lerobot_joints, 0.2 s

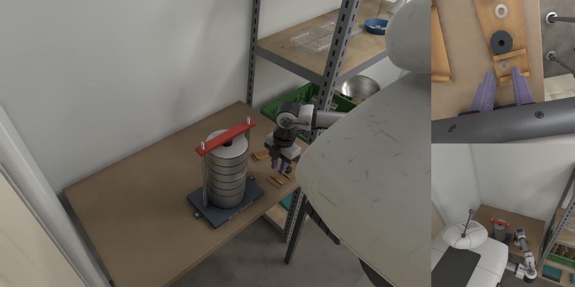R joints 98 90 -98 131 -95 84 -58, 541 -195 43, -1 1 -100, -100 -2 1, 25. Torso joints 675. Base. Camera 116 394 809, 58 -44 -68, -62 -79 -2
{"j1.pos": 98.2, "j2.pos": 89.7, "j3.pos": -98.5, "j4.pos": 130.7, "j5.pos": -95.1, "j6.pos": 83.9, "j7.pos": -58.4, "grip.pos": 23, "t1.pos": 675.4, "forward.pos": 0.0, "left.pos": 0.0, "turn_left.pos": 0.0}

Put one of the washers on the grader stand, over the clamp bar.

{"j1.pos": 98.4, "j2.pos": 89.6, "j3.pos": -98.8, "j4.pos": 130.6, "j5.pos": -95.4, "j6.pos": 83.7, "j7.pos": -58.6, "grip.pos": 23, "t1.pos": 675.4, "forward.pos": 0.0, "left.pos": 0.0, "turn_left.pos": 0.0}
